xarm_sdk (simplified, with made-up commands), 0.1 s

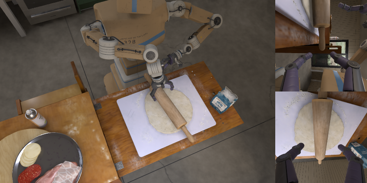R 496 -15 159, 25 21 -94, -14 97 18, 96, tips 0 -57 146, 0 56 147. L 280 66 60, 24 -96 -12, 3 -12 99, 50, tips 0 34 146, 0 -33 146. Camera 902 -367 1232, -40 19 -90, 38 92 2
right.set_servo_cartesian([495.9, -15.4, 159.1, 169.0, 16.0, -174.7])
right.set_gripper_position(649)
right.move_thumb(0.0, -56.6, 146.1)
right.move_index(0.0, 56.3, 146.7)
left.set_servo_cartesian([280.4, 66.1, 60.2, 96.8, -0.2, 13.9])
left.set_gripper_position(337)
left.move_thumb(0.0, 33.6, 145.9)
left.move_index(0.0, -32.9, 146.5)

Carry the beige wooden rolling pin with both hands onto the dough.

right.set_servo_cartesian([496.7, -18.2, 158.9, 169.0, 16.0, -174.7])
right.set_gripper_position(648)
right.move_thumb(0.0, -56.5, 146.2)
right.move_index(0.0, 56.0, 147.1)
left.set_servo_cartesian([280.2, 64.4, 59.9, 96.8, -0.2, 13.9])
left.set_gripper_position(336)
left.move_thumb(0.0, 34.1, 145.9)
left.move_index(0.0, -33.6, 146.3)
